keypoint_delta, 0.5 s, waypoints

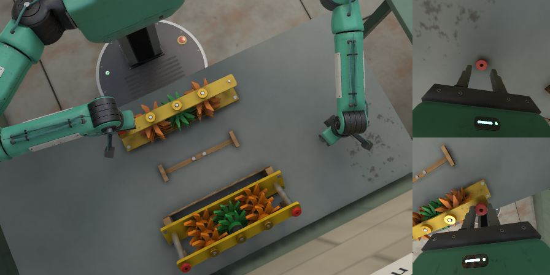R -244 1198 225, 0 100 0, -98 0 -18, 28. L 433 1322 234, 1 100 1, -76 1 -64, 45. Base. Camera 1367, 1 99 17, 100 -1 0

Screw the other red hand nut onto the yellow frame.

R500512501491500485509500514 L500500500 B501500500
